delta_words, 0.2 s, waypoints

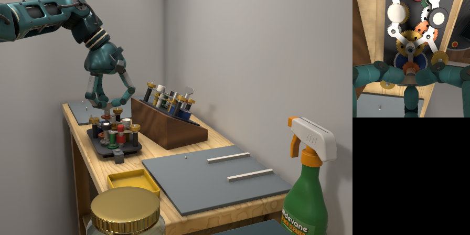R -170 294 934, 0 100 0, -100 0 -2, 15, tips 0 -19 135, 13 7 134, -12 7 130. Base. Camera 379, 0 32 95, 100 -1 0

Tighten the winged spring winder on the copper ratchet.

R right 1 down 8 near 2 cw 1 open 3t500503502i499499503m498501507 B500500500
